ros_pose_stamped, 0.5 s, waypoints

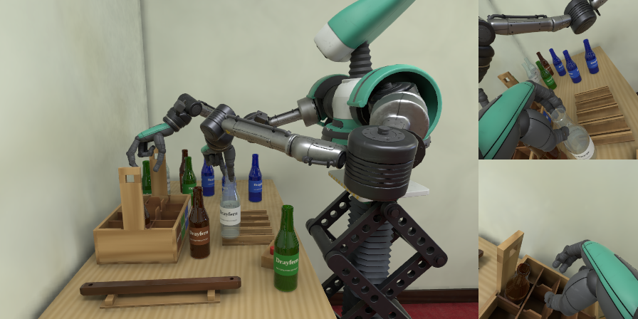R 657 35 1027, 11 26 -96, 99 4 13, 41, tips 15 19 124, 24 75 125, 6 75 125, -10 41 65, -22 39 59. L 417 94 1018, -18 -29 -94, -26 94 -24, 20, tips 14 -29 124, 23 -65 125, 6 -64 125, -11 -43 56, -22 -42 51. Base. Camera 418 922 1238, -3 -98 -21, -100 4 -1
right_pose: {position: {x: 0.6566, y: 0.0353, z: 1.0274}, orientation: {x: -0.679, y: -0.720, z: -0.133, w: 0.048}}
right_gripper: {position: 0.0413}
right_thumb: {thumb_x: 0.0149, thumb_y: 0.0188, thumb_z: 0.1240}
right_index: {index_x: 0.0239, index_y: 0.0751, index_z: 0.1251}
right_middle: {middle_x: 0.0062, middle_y: 0.0750, middle_z: 0.1252}
right_ring: {ring_x: -0.0098, ring_y: 0.0407, ring_z: 0.0646}
right_little: {little_x: -0.0217, little_y: 0.0393, little_z: 0.0594}
left_pose: {position: {x: 0.4172, y: 0.0940, z: 1.0181}, orientation: {x: 0.120, y: -0.978, z: 0.135, w: 0.109}}
left_gripper: {position: 0.0204}
left_thumb: {thumb_x: 0.0143, thumb_y: -0.0290, thumb_z: 0.1241}
left_index: {index_x: 0.0235, index_y: -0.0652, index_z: 0.1251}
left_middle: {middle_x: 0.0056, middle_y: -0.0636, middle_z: 0.1247}
left_ring: {ring_x: -0.0105, ring_y: -0.0426, ring_z: 0.0560}
left_little: {little_x: -0.0221, little_y: -0.0418, little_z: 0.0513}
base: {forward: 0.0000, left: 0.0000, turn_left: 0.000}

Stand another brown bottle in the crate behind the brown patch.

right_pose: {position: {x: 0.6357, y: -0.1298, z: 1.0727}, orientation: {x: -0.611, y: -0.783, z: -0.112, w: -0.008}}
right_gripper: {position: 0.0416}
right_thumb: {thumb_x: 0.0151, thumb_y: 0.0184, thumb_z: 0.1240}
right_index: {index_x: 0.0239, index_y: 0.0752, index_z: 0.1251}
right_middle: {middle_x: 0.0062, middle_y: 0.0751, middle_z: 0.1252}
right_ring: {ring_x: -0.0098, ring_y: 0.0397, ring_z: 0.0656}
right_little: {little_x: -0.0208, little_y: 0.0388, little_z: 0.0595}
left_pose: {position: {x: 0.4921, y: 0.0042, z: 1.0815}, orientation: {x: 0.350, y: -0.921, z: 0.150, w: 0.080}}
left_gripper: {position: 0.0067}
left_thumb: {thumb_x: 0.0180, thumb_y: -0.0533, thumb_z: 0.1159}
left_index: {index_x: 0.0217, index_y: -0.0514, index_z: 0.1213}
left_middle: {middle_x: 0.0055, middle_y: -0.0554, middle_z: 0.1214}
left_ring: {ring_x: -0.0107, ring_y: -0.0429, ring_z: 0.0557}
left_little: {little_x: -0.0215, little_y: -0.0414, little_z: 0.0516}
base: {forward: 0.0000, left: -0.0002, turn_left: 0.000}
